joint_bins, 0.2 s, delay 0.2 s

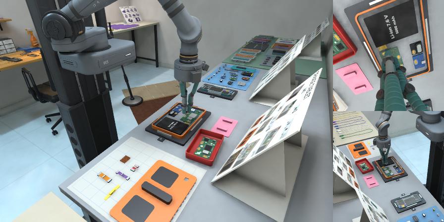R joints 65 -95 52 91 -11 43 86, 482 68 77, -1 -1 -100, -92 -40 1, 9. Torso joints 863. Base. Camera 800 -539 488, -48 71 -52, 83 55 -2

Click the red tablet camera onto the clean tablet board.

111 135 140 114 128 132 140 14 128 128 128 128
